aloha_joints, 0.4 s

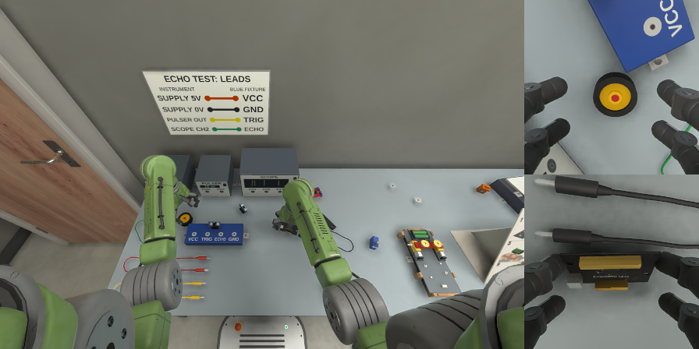R joints -14 -29 78 41 35 -110 157, 447 -110 831, 0 0 -100, -31 -95 0, 65, tips 19 -41 146, 18 40 147, -18 47 147, -18 -47 147. L joints 14 -18 74 46 45 -127 1, 483 297 898, 0 0 -100, -87 50 0, 67, tips 19 42 146, 18 -41 147, -18 -42 147, -18 42 147. Torso joints 761. Base. Head 0 52. Camera 108 1 1601, 62 0 -79, 0 -100 0
[0.243, -0.316, 1.291, 0.802, 0.790, -2.221, 0.026, 0.53, 0.019, 0.042, 0.146, 0.018, -0.041, 0.147, -0.018, -0.042, 0.147, -0.018, 0.042, 0.147, -0.236, -0.504, 1.362, 0.719, 0.615, -1.913, 2.739, 0.52, 0.019, -0.041, 0.146, 0.018, 0.040, 0.147, -0.018, 0.047, 0.147, -0.018, -0.047, 0.147, 0.761, 0.000, 0.000, 0.000, 0.000, 0.902]

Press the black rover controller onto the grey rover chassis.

[0.243, -0.315, 1.291, 0.802, 0.790, -2.221, 0.026, 0.54, 0.019, 0.041, 0.147, 0.018, -0.042, 0.147, -0.018, -0.042, 0.147, -0.018, 0.042, 0.147, -0.234, -0.492, 1.344, 0.712, 0.606, -1.896, 2.728, 0.40, 0.019, -0.037, 0.146, 0.018, 0.034, 0.146, -0.018, 0.047, 0.147, -0.018, -0.047, 0.147, 0.761, 0.000, 0.000, 0.000, 0.000, 0.902]
